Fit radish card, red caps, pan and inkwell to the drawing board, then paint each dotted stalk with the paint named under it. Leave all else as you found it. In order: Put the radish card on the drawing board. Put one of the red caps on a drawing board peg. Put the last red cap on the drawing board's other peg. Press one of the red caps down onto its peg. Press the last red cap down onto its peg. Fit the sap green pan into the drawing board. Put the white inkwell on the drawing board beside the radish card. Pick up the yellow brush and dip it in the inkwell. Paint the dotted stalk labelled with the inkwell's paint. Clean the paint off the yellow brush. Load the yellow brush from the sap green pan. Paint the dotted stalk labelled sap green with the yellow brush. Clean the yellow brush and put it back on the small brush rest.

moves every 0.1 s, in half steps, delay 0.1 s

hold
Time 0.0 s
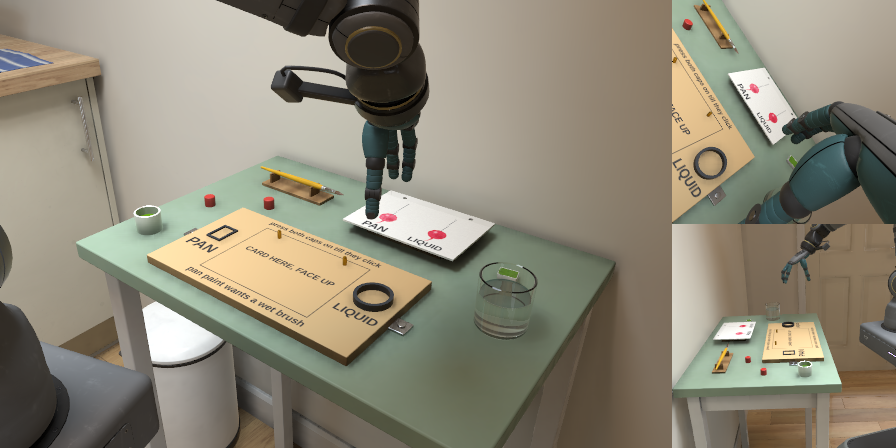C529 R519567385500600500537500593080t513490603i520589604m505590605e439500343

R501500501
Ri501500500
Rm501500500
Ri502500500m502500500
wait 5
B498496495
B494485483
B487470468
B481457454
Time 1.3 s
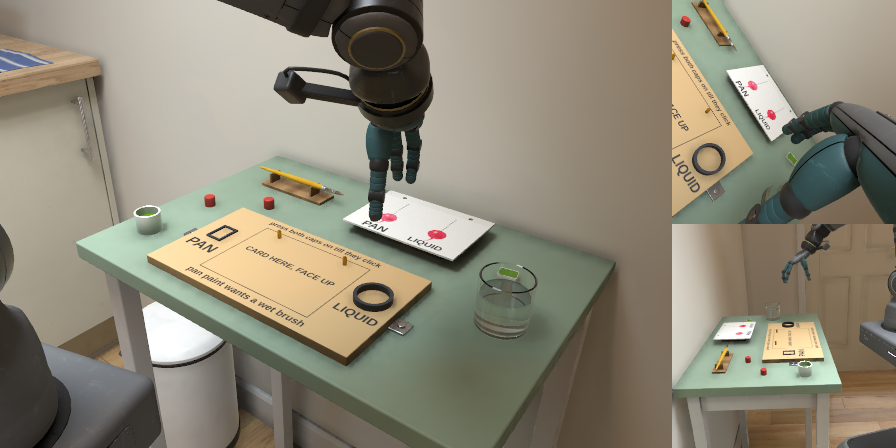C529 R523567380500600500539500592080t513490603i520589604m505590605e444500338

B476450444
B475447440
B476449443
B480456451
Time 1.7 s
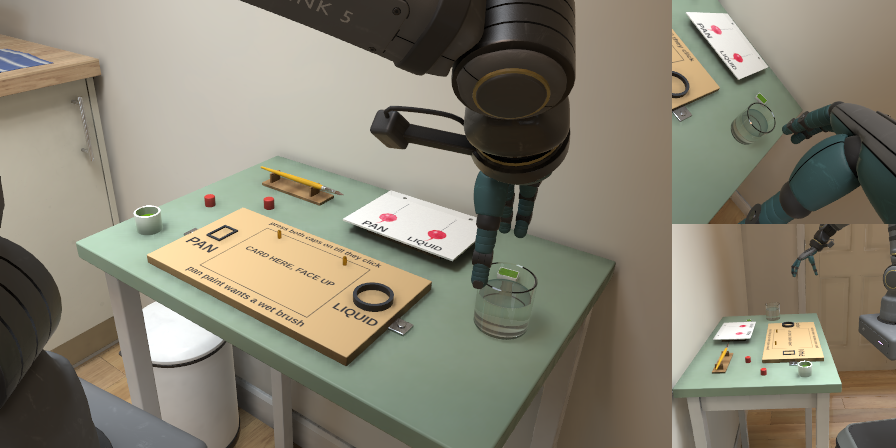C529 R548567342500600500555500584080t513490603i520589604m505590605e461500317

B485468464
B492482480
hold
hold
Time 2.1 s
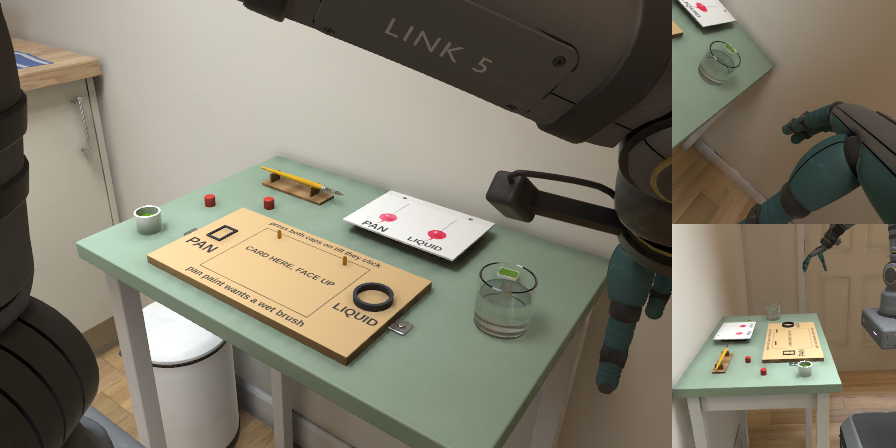C529 R556567325500600500561500580080t513490603i520589604m505590605e467500307

hold
hold
R501498503500498500500i500499501
R495492522496486495500t500506501i500491501m500494500
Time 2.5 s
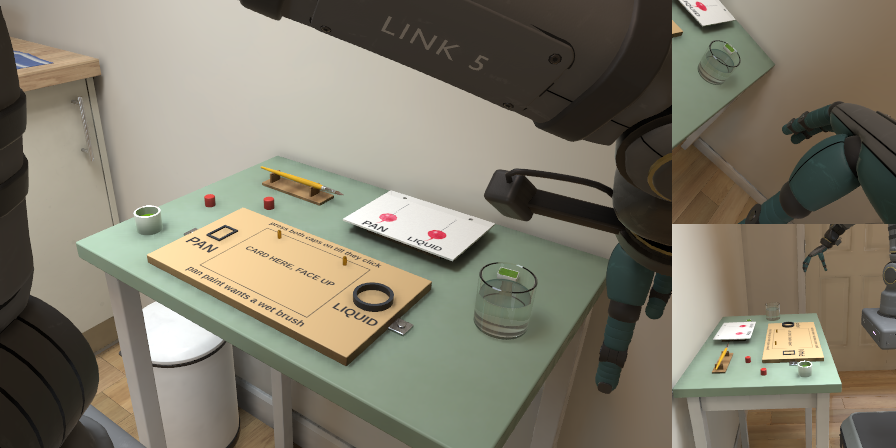C529 R555567326500600500560500580080t513490603i520589604m505590605e467500307

R487484548492472489500t500511501i500486501m500488500
R477478574486456483500t500512501m500488500
R470480595484444480500t500512500i500490499m500488500
R467486610481436476500t500512500i500489500m500488500
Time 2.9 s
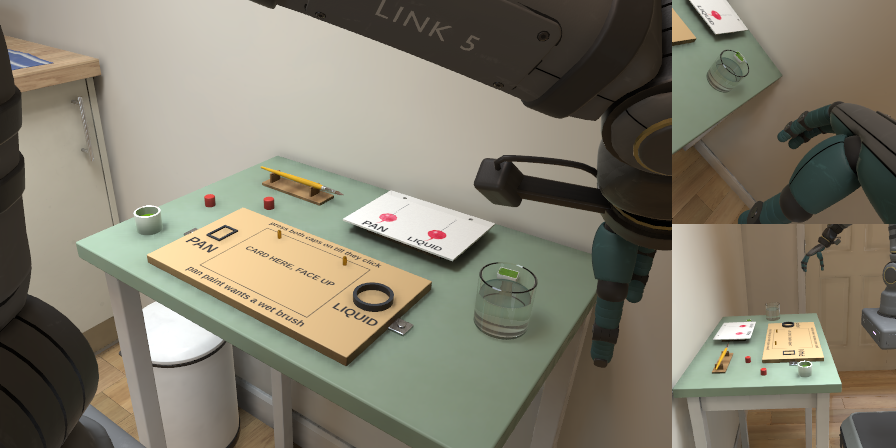C529 R553564334506600496547501588064t513500605i520575605m505578605e464499309

R465494618481430476500t500512500i500488500m500488500
R463498621481428473500t500513500i500488500m500488500
R463500621481428473500t500511500i500489500m500488500
R463500621481428473500t500510500i500495500m500495500
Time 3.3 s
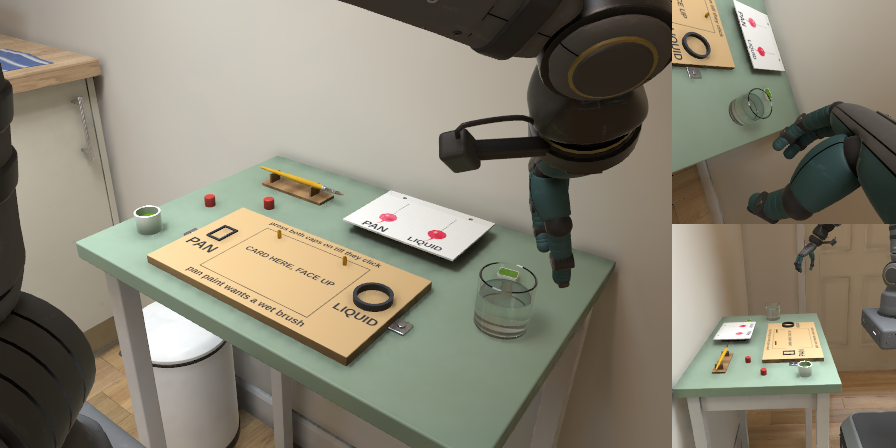C529 R548563352523597491511507599036t513514605i520562605m505564605e464499311

R463500621480430475500t500503500i500496500m500495500
R464502619480430475500t500503500m500496500
R465502618481432476500t500502499i500497499m500497499
R465502618482430474500t501508498i500495499m500495498
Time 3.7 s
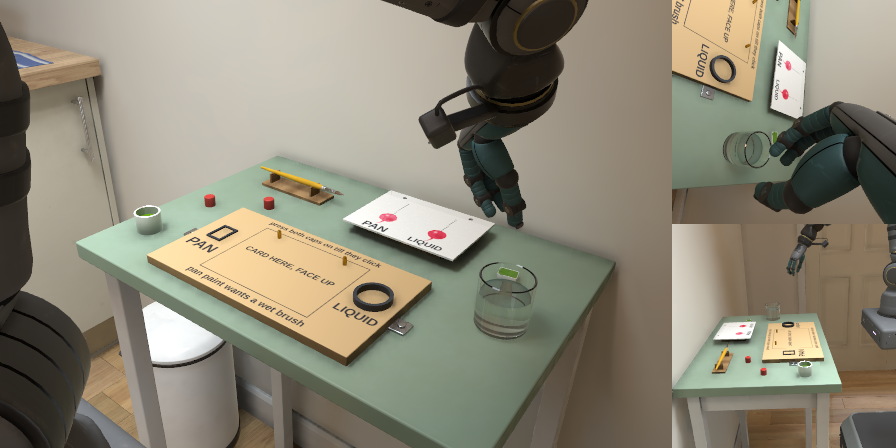C529 R542563372541591492473520594024t513520605i520557605m505558605e468500314

R465502618482430474500t500502500i500499500m500499500
R464500619481430473500t500506499i500497500m500497500
R464500619481430473500t499498501i500502501m500501501
R465500618481428473500
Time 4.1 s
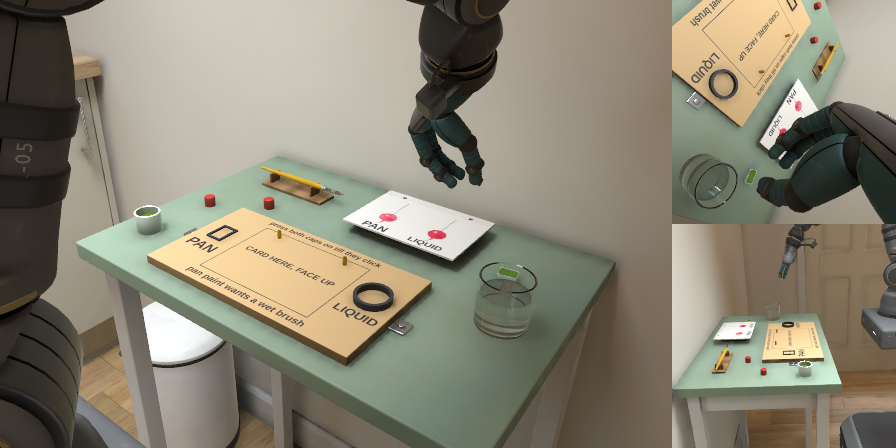C529 R536563394556583503441538571016t513526604i520554605m505555605e475503319

R465502618481428473500
R466502616481430476500
R468504612481432476500t500499500i500501500
R470512604482432474500
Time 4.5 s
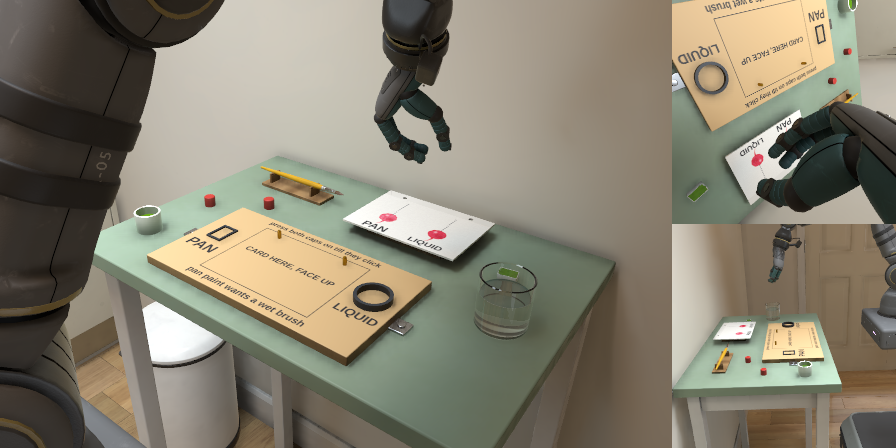C529 R531563413563576518425553538020t512523604i520556606m505556605e482509330

R473524595481430473500
R477550574481428473500
R484576553481428473500
R492602532481428473500
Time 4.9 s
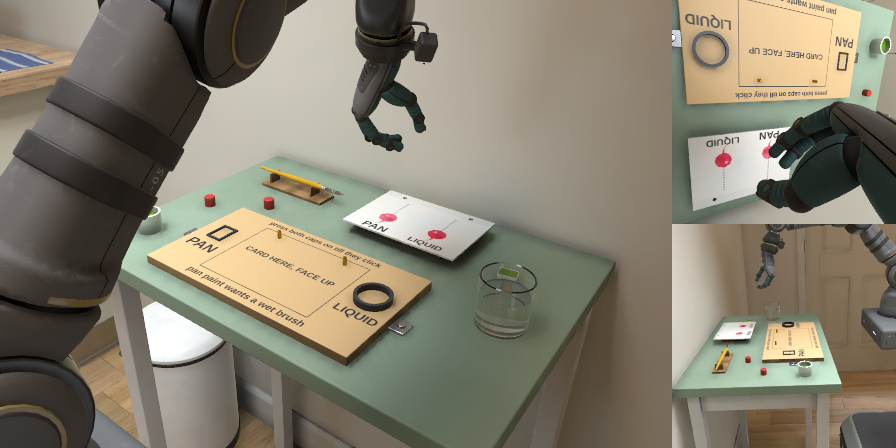C529 R527568426563570533425565506021t512523604i520556606m505556605e486517341

R495616518481428473500
R497622510481428473500
R499620506481430473500
R500606504483438477500
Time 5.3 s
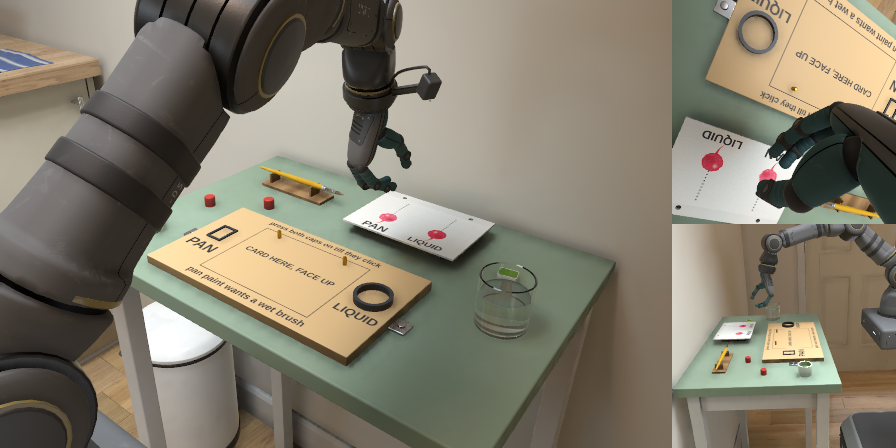C529 R526589431555565552444575466021t512522604i520556606m505556605e489522345

R500590504486448481500
R501558503491466488500
hold
hold
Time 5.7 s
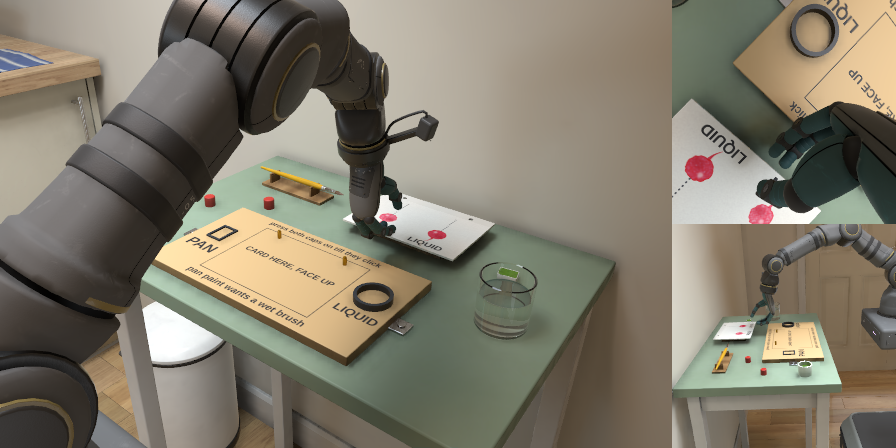C529 R526600431548564560459577450021t512522604i520556606m505556605e490525347

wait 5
R501498498
hold
hold
R502510501
R502522501
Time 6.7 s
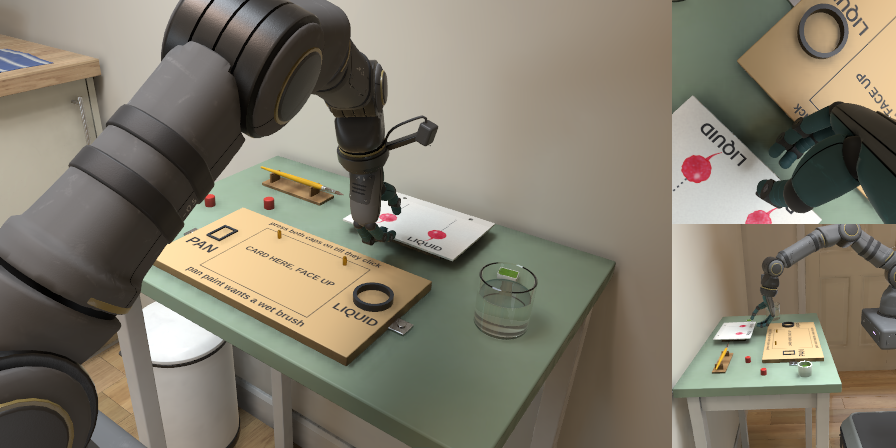C529 R526601431547564560460577449021t512522604i520556606m505556605e490525347

R502534501
R504538502
R504532505
R509522509
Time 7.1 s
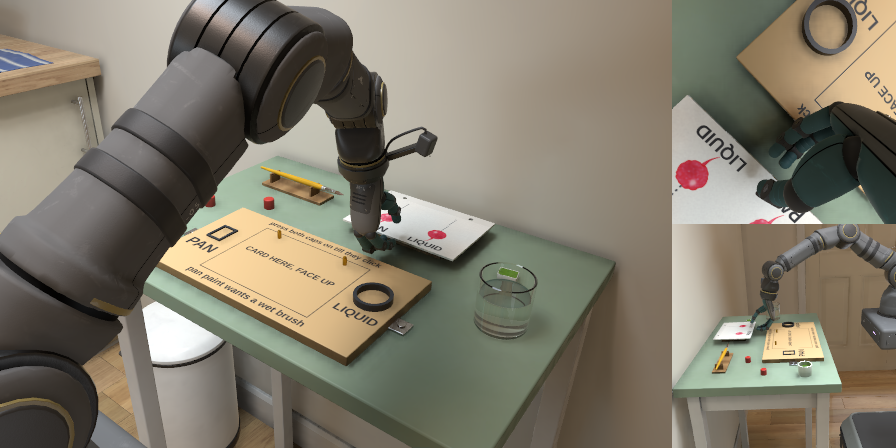C529 R526606432547564560460577449021t512522604i520556606m505556605e491528349

R514512517m500501500
R522512526
R526512531m500502501
R522506526
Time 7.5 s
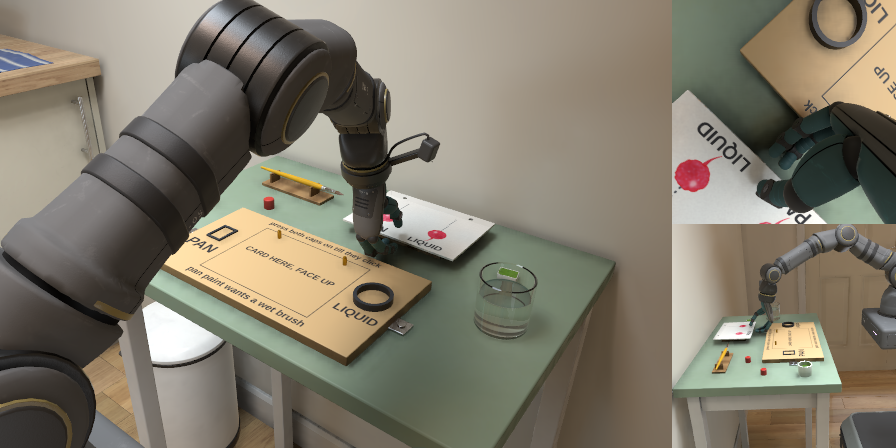C529 R529608435547565560460576449021t512523604i520556606m505556605e492532352

R514498517m500501500
hold
hold
hold
